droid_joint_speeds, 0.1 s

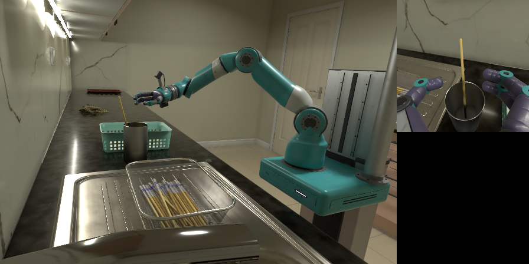R joints 47 45 79 70 75 -52, 586 -269 219, 92 33 -23, 33 -94 0, 50, tips 0 -33 109, 10 32 111, -10 32 110. Torso joints 541. Camera 759 627 344, -40 -88 -24, -91 40 6

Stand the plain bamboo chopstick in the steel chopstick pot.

[0.06, -0.11, 0.11, -0.06, 0.06, -0.02, 0.52, 0.000, 0.000, 0.000, 0.000, 0.000, 0.000, 0.000, 0.000, 0.000, 0.000]
